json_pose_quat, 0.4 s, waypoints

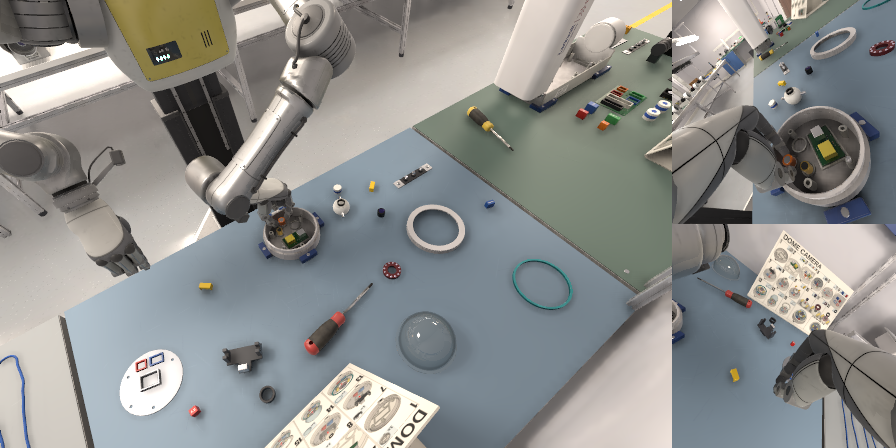R 517 -298 143, 0 1 -100, 100 0 0, 0, tips 18 44 133, 19 57 135, 7 48 74, -11 45 65. L 497 0 27, 2 1 -100, 10 -100 0, 9, tips 16 -33 134, 17 -68 135, 7 -48 69, -11 -46 61. Base. Camera 1014 -154 705, -50 31 -81, 57 82 -4
{"right": {"position": [0.517, -0.298, 0.143], "rotation": [0.002, -0.708, -0.707, -0.002], "gripper": 0.000, "thumb": [0.018, 0.044, 0.133], "index": [0.019, 0.057, 0.135], "middle": [0.007, 0.048, 0.074], "ring": [-0.011, 0.045, 0.065]}, "left": {"position": [0.497, 0.000, 0.027], "rotation": [0.003, -0.999, -0.049, -0.013], "gripper": 0.009, "thumb": [0.016, -0.033, 0.134], "index": [0.017, -0.068, 0.135], "middle": [0.007, -0.048, 0.069], "ring": [-0.011, -0.046, 0.061]}, "base": [0.000, 0.000, 0.000]}

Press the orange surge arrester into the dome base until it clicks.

{"right": {"position": [0.517, -0.298, 0.144], "rotation": [0.003, -0.711, -0.704, -0.002], "thumb": [0.017, 0.041, 0.134], "index": [0.018, 0.059, 0.136], "middle": [0.007, 0.047, 0.080], "ring": [-0.011, 0.044, 0.071]}, "left": {"position": [0.498, 0.001, 0.039], "gripper": 0.010, "thumb": [0.016, -0.032, 0.134], "middle": [0.007, -0.048, 0.071], "ring": [-0.011, -0.045, 0.065]}, "base": [0.000, 0.000, -0.001]}
